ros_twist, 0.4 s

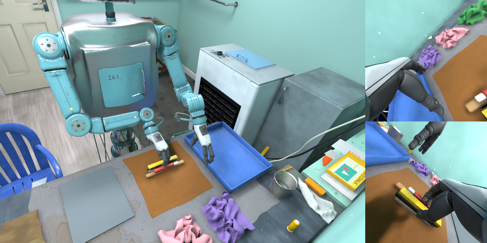R 395 68 44, 26 0 -97, 97 1 26, 26, tips 15 26 125, 21 67 125, 4 67 125. L 494 195 129, 0 0 -100, -100 0 0, 96, tips 15 12 123, 21 -106 124, 4 -106 125. Base. Camera 945 -253 814, -62 46 -64, 53 84 9

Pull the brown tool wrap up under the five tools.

right_twist: {linear: {x: -0.007, y: -0.005, z: 0.049}, angular: {x: 0.00, y: 0.00, z: 0.00}}
right_gripper: {position: 0.026}
right_thumb: {thumb_x: 0.000, thumb_y: 0.000, thumb_z: 0.000}
right_index: {index_x: 0.000, index_y: 0.000, index_z: 0.000}
right_middle: {middle_x: 0.000, middle_y: 0.000, middle_z: 0.000}
left_twist: {linear: {x: -0.048, y: 0.001, z: -0.013}, angular: {x: 0.00, y: 0.00, z: 0.00}}
left_gripper: {position: 0.081}
left_thumb: {thumb_x: 0.000, thumb_y: -0.029, thumb_z: 0.003}
left_index: {index_x: 0.000, index_y: 0.031, index_z: 0.003}
left_middle: {middle_x: 0.000, middle_y: 0.030, middle_z: 0.000}
cmd_vel: {linear: {x: 0.000, y: 0.000}, angular: {z: 0.000}}
